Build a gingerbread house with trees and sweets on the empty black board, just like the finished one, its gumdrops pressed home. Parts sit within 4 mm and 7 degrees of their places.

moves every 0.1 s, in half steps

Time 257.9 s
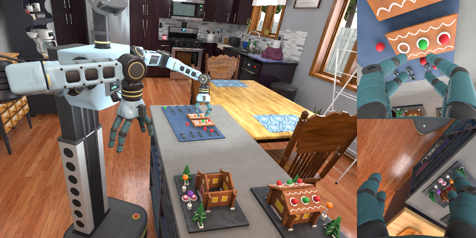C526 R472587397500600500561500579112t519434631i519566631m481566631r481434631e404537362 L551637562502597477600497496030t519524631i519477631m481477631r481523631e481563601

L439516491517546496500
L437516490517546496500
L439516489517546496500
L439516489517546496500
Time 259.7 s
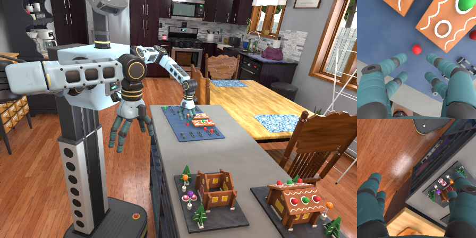C526 R472587397500600500561500579112t519434631i519566631m481566631r481434631e404537362 L527644558500600500578500437031t519524631i519477631m481477631r481523631e475557604

L499538502
L499546502
L499540502
L497526501
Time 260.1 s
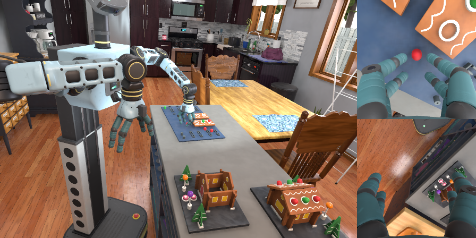C526 R472587397500600500561500579112t519434631i519566631m481566631r481434631e404537362 L527651558499600500578501437031t519524631i519477631m481477631r481523631e477561603

L497512501
hold
Lt500494499i500505500m500505500r500496500
hold
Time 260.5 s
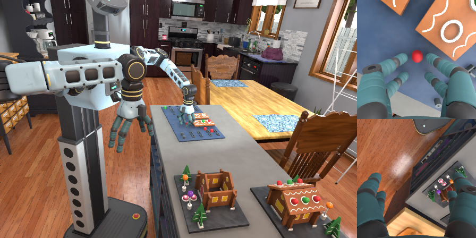C526 R472587397500600500561500579112t519434631i519566631m481566631r481434631e404537362 L527652559500600500578501437026t519521631i519479631m481479631r481522631e477561603

Lt500495500i500505500
Lt500496500i500505500m500505500r500496500
Lt500496500i500505500m500504500r500496500
Lt500495500i500505500m500505500r500496500
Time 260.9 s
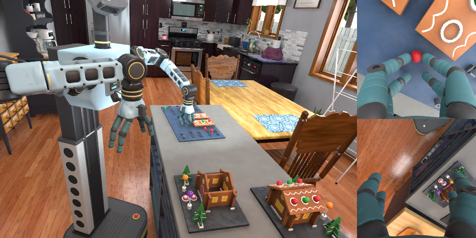C526 R472587397500600500561500579112t519434631i519566631m481566631r481434631e404537362 L527652559500600500578501437015t519516631i519484631m481484631r481517631e477561603

Lt500496500i500505500m500505500r500496500
Lt500501500i500500499r500496500
Li500500499m500505500r500496500
Lm500505500r500496500
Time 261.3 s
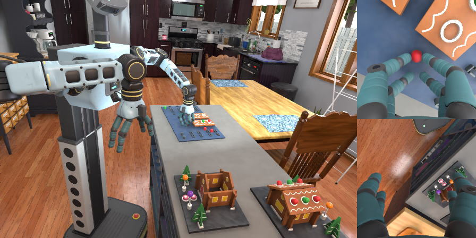C526 R472587397500600500561500579112t519434631i519566631m481566631r481434631e404537362 L527652559500600500578501437016t519516631i519484631m481489631r481513631e477561603

Lr500496500
Lm500505500r500496500
Lm500505500r500496500
Lr500496500
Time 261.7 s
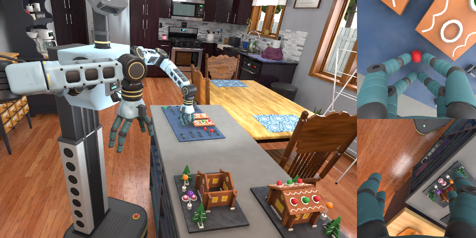C526 R472587397500600500561500579112t519434631i519566631m481566631r481434631e404537362 L527652559500600500578501437016t519516631i519484631m481494631r481509631e477561603

Lm500502500r500496500
Lt500499500r500499500
Lt500495498i500507498m500508496r500494497
Lt500491497i500513495m500514493r500488494
Lt500489496i500516494m500517491r500484492
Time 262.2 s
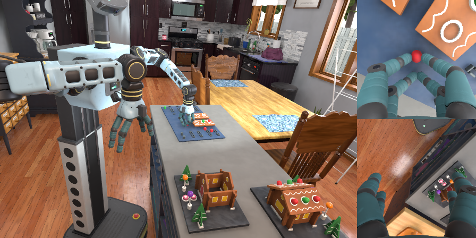C526 R472587397500600500561500579112t519434631i519566631m481566631r481434631e404537362 L527652559500600500578501437013t519515630i519486631m481496631r481507631e477561603

hold
Li500515494
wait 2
L498482499
L500464500500498500500
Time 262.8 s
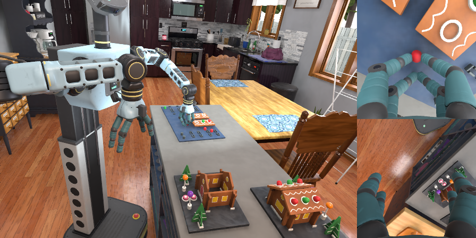C526 R472587397500600500561500579112t519434631i519566631m481566631r481434631e404537362 L527651558500600500578500437011t519514630i519486630m481496631r481507631e477561603

L506454501500488500500
L515454500500476500500
L524466500500464500500
L530478500500456500500
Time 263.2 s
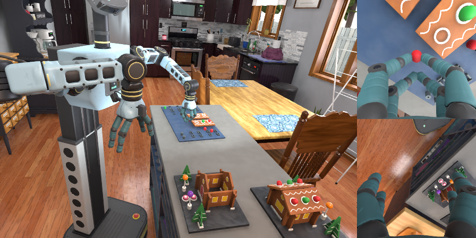C526 R472587397500600500561500579112t519434631i519566631m481566631r481434631e404537362 L530644558500600500586500448011t519514630i519486630m481496631r481507631e476559604

L535486500500452500500
L534490502500450500500
L534490502501448498500
L534490502501448498500
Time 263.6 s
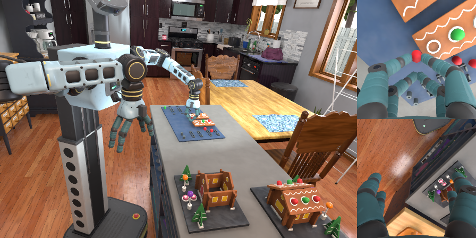C526 R472587397500600500561500579112t519434631i519566631m481566631r481434631e404537362 L536643559500600500597500475011t519514630i519486630m481496631r481507631e478561602

L535490500501448498500
L533490499500450500500
L535490500500450500500
L534490502500450500500
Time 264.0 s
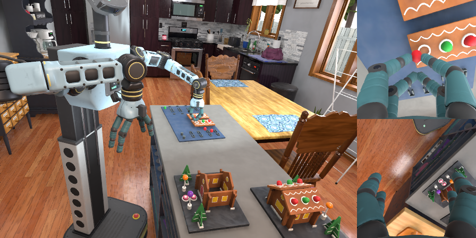C526 R472587397500600500561500579112t519434631i519566631m481566631r481434631e404537362 L542641559499600500600501504011t519514630i519486630m481496631r481507631e481564600

L530494500501454498500
L524500500501460498500
L516510498501472498500
L510520502
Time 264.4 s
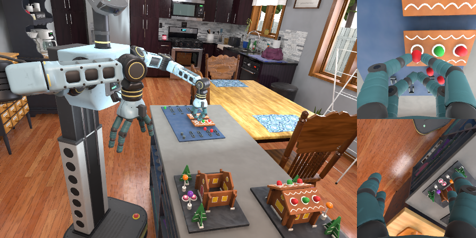C526 R472587397500600500561500579112t519434631i519566631m481566631r481434631e404537362 L546642559500600500597500525011t519514630i519486630m481496631r481507631e484567598

L504518502
hold
hold
hold
hold
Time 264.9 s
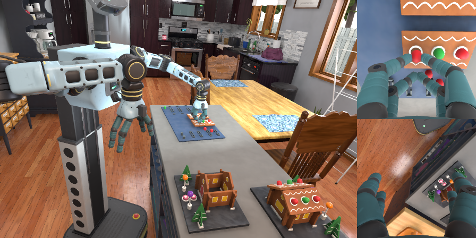C526 R472587397500600500561500579112t519434631i519566631m481566631r481434631e404537362 L547644559500600500597500526011t519514630i519486630m481496631r481507631e484568598

L498500499
L498502499499498502500
L496502498
L496502498499500502500
L496504498499500502500
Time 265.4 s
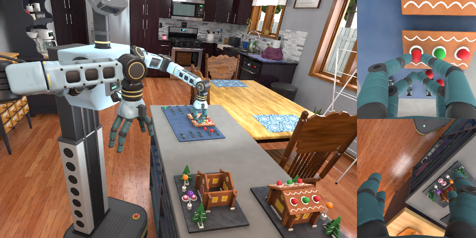C526 R472587397500600500561500579112t519434631i519566631m481566631r481434631e404537362 L546644559499600500596501527011t519514630i519486630m481496631r481507631e484568598

L497506501
L497510501
L498510499
L498510499
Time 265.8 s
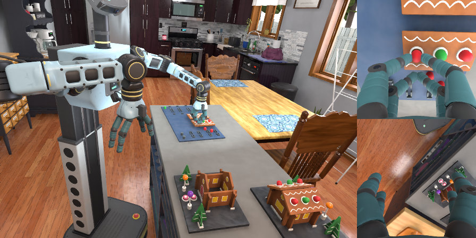C526 R472587397500600500561500579112t519434631i519566631m481566631r481434631e404537362 L546646559498600500596502526011t519514630i519486630m481496631r481507631e485569597

L498510499
L497508501
L497506501
hold
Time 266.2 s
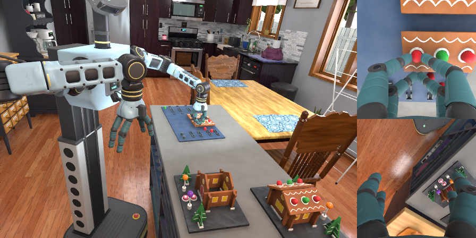C526 R472587397500600500561500579112t519434631i519566631m481566631r481434631e404537362 L546647559498600500596502526011t519514630i519486630m481496631r481507631e485570597

L497498501
hold
hold
hold
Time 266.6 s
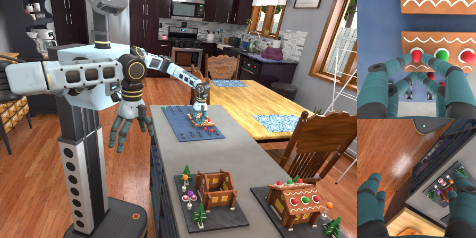C526 R472587397500600500561500579112t519434631i519566631m481566631r481434631e404537362 L546647559498600500596502526011t519514630i519486630m481496631r481507631e485570597

hold
L498500499
Lt500496498i500508497m500508496r500492496
L498498499t500501500i500501500m500499500r500499500
Lt500502500i500498500m500498500r500502500
Lt500504500i500496500m500496500r500504500
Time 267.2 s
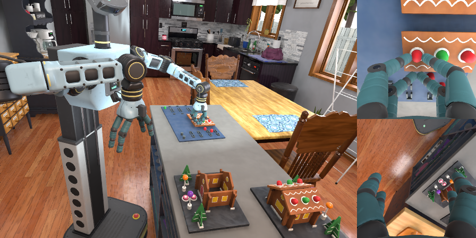C526 R472587397500600500561500579112t519434631i519566631m481566631r481434631e404537362 L546647558498600500596502526015t519516630i519485631m481494631r481509631e485570597

L499486502t500507500i500492500m500488500r500512500
L502466501t500507500i500492500m500486500
L512460503501500498500t500502500i500497500
L528472506502502494500t500499501
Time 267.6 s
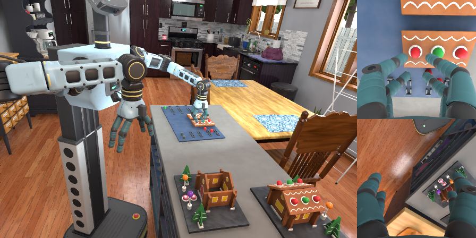C526 R472587397500600500561500579112t519434631i519566631m481566631r481434631e404537362 L547643559499600500596501526028t519522630i519478631m481481631r481519631e484568598

L534492508i500502500
L525510507r500501500
L513518506
L503520503
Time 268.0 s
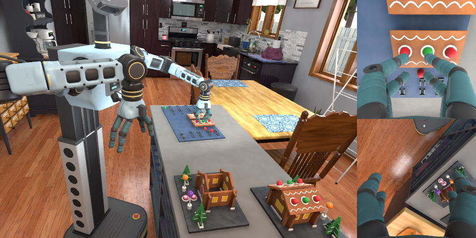C526 R472587397500600500561500579112t519434631i519566631m481566631r481434631e404537362 L552644560500600501597499526024t519520631i519480630m481480631r481520631e486570596

L497520501
L497524501i500499501
L497526501
L499526502498500499500t499500500i500498502
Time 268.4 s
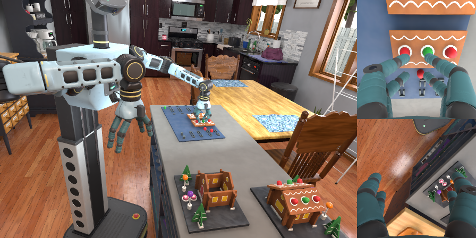C526 R471587396500600500561500579112t519434631i519566631m481566631r481434631e404537362 L552644560501600502597498526023t519521631i519481630m481480631r481520631e487571595

Li500497502
hold
Li500496503
hold
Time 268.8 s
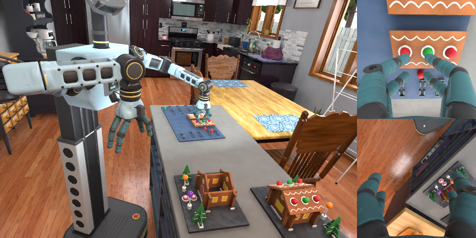C526 R471587396500600500561500579112t519434631i519566631m481566631r481434631e404537362 L552644560502600502597498526023t519521631i519481630m481480631r481520631e487571595

Lt500499500i500495504
hold
L499522502
L499504502i500495504
L498482504t499498501i500494504
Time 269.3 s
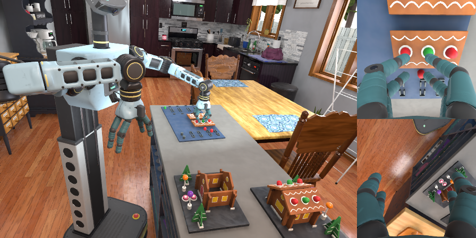C526 R471587396500600500561500579112t519434631i519566631m481566631r481434631e404537362 L551644560501600502597499526024t519521631i519481631m481480631r481520631e487571595

L489458515494500498500
L472442529493498497500t500502500i500492502m500497500r500503500
L443452556491498496500i500498499
L418474578486496496500t501503500i500501498m500498500
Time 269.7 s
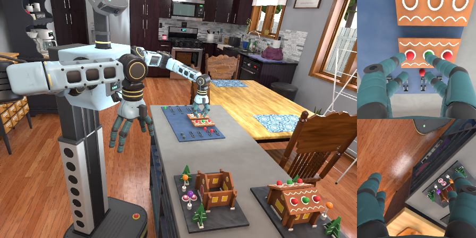C526 R472587397500600500561500579112t519434631i519566631m481566631r481434631e404537362 L547637565503600498596498527031t518522631i519475633m481477631r481523631e482564600

L405496594484496497500
L402506601484496497500t500501500i500502498
L400510605484496497500
L400508605484494497500
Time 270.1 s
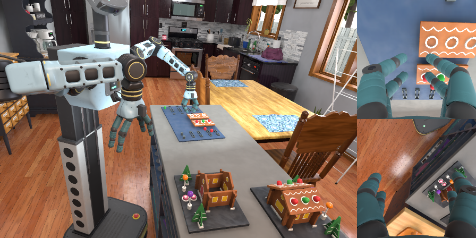C526 R472587397500600500561500579112t519434631i519566631m481566631r481434631e404537362 L531638581505599489596499528030t519523631i519477631m481477631r481523631e468545607

L397508606482494496500e427422503
L397508606482494496500
L397510606483494495500
L398510604485494495500
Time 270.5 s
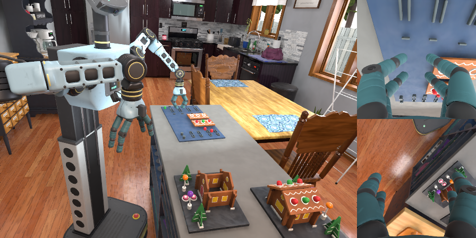C526 R472587397500600500561500579112t519434631i519566631m481566631r481434631e404537362 L515640598508598479595499532030t518523631i519477631m481477631r481523631e456534607

L400512605485494495500
L402512599486496498500
L412510588486496496500
L425508572488498497500
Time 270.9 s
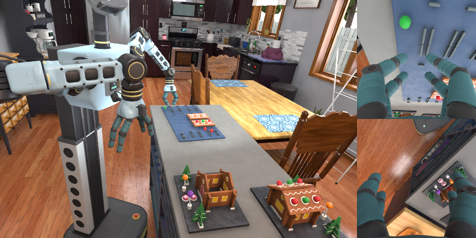C526 R472587397500600500561500579112t519434631i519566631m481566631r481434631e404537362 L500641614511595471594500535030t518523631i519477631m481477631r481523631e447533608

L444506554
L460504537494500499500e481514503
Le486512503
L490500509
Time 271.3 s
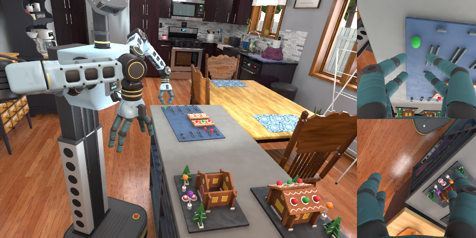C526 R472587397500600500561500579112t519434631i519566631m481566631r481434631e404537362 L493642620511594468594501535030t518523631i519477631m481477631r481523631e442536608

hold
hold
hold
L498512499
L497526501
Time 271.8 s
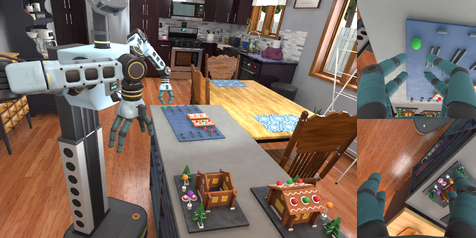C526 R472587397500600500561500579112t519434631i519566631m481566631r481434631e404537362 L493643620511594468594501535030t518523631i519477631m481477631r481523631e442536608

L497536501
L497538501501498498500
L497532501
L496526498
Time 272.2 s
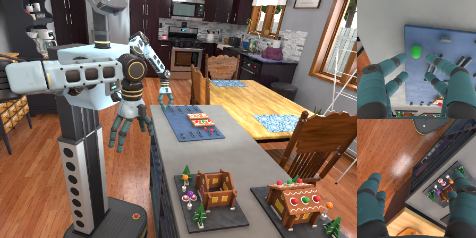C526 R472587397500600500561500579112t519434631i519566631m481566631r481434631e404537362 L493649620512594468594500535030t518523631i519477631m481477631r481523631e445540609

hold
hold
L498502499
Lt500495500i500505500m500505500r500495500
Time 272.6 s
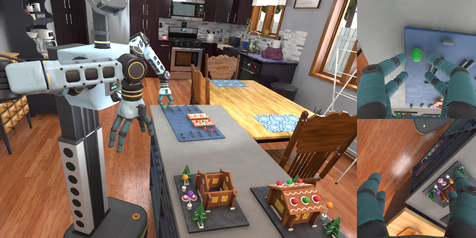C526 R472587397500600500561500579112t519434631i519566631m481566631r481434631e404537362 L493651620512594468593500536030t518523631i519477631m481477631r481523631e445541609

hold
Lt500495500i500505500m500505500r500495500
Lt500495500i500505500m500505500r500495500
Lt500495500i500505500m500505500r500495500
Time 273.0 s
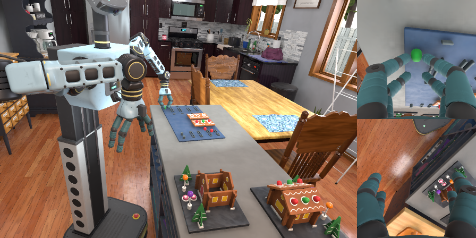C526 R472587397500600500561500579112t519434631i519566631m481566631r481434631e404537362 L493651620512594468593500536017t518516631i519483631m481483631r481517631e445541609

Lt500495500i500505500m500505500r500495500
Li500505500m500505500r500495500
Lt500500499i500499500m500505500r500495500
Lm500505500r500495500
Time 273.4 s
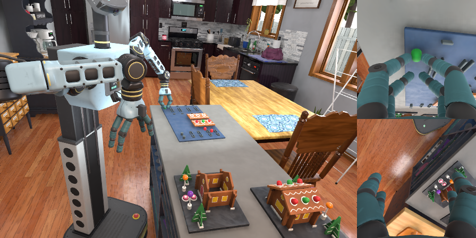C526 R472587397500600500561500579112t519434631i519566631m481566631r481434631e404537362 L493651620512594468593500536015t518515631i519484632m481489631r481511631e445541609

Li500500499m500505500r500495500
Lm500505500r500495500
Lt500501501m500505500r500495500
Lt500497499i500507498m500505497r500495497
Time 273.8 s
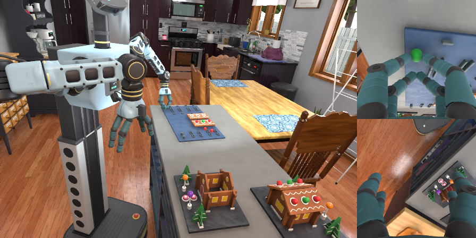C526 R472587397500600500561500579112t519434631i519566631m481566631r481434631e404537362 L493651620512594468593500536015t518516631i519484631m481493632r481507632e445541609

Lt500492497i500513495m500510494r500490494
Lt500488495i500518493m500516491r500484491
Lt500489496m500515492r500485492
Li500515494r500486493
hold
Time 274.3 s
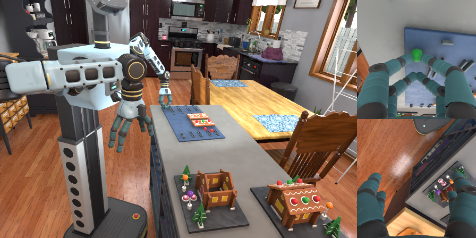C526 R472587397500600500561500579112t519434631i519566631m481566631r481434631e404537362 L493651620512594468593500536010t519513630i519487631m481495630r481506630e445541609

hold
L498484499
L501468498
L516450489
L534442478500502500500
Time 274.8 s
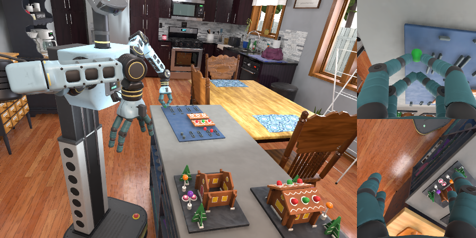C526 R472587397500600500561500579112t519434631i519566631m481566631r481434631e404537362 L494647620512594468593500536010t519513630i519487631m481495630r481506630e444538609

L563454460500504500500
L589472447500506500500
L608486438
L615492432500506500500
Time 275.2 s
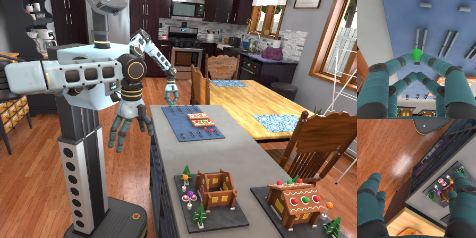C526 R472587397500600500561500579112t519434631i519566631m481566631r481434631e404537362 L506641613511594469594500533010t519513630i519487631m481495630r481506630e449536608

L617494431500506500500
L615494430498506499500
L615494432
L613494431499504497500
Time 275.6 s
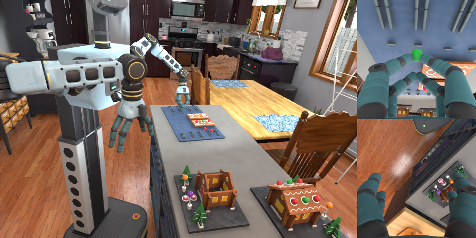C526 R472587397500600500561500579112t519434631i519566631m481566631r481434631e404537362 L526640602509594468595501530010t519513630i519487631m481495630r481506630e460542609

L615494432501506498500
L612494433501506498500t500491497i500516493
L597498442
L578504451501502498500
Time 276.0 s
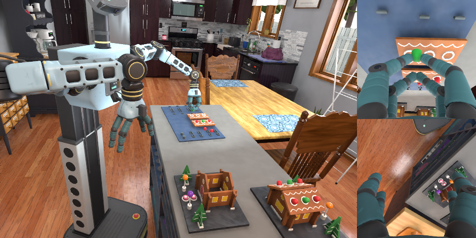C526 R472587397500600500561500579112t519434631i519566631m481566631r481434631e404537362 L544639591508594467596501527010t518513630i519487631m481495630r481506630e471553606

L551514468501502498500
L528520481
hold
L501508498
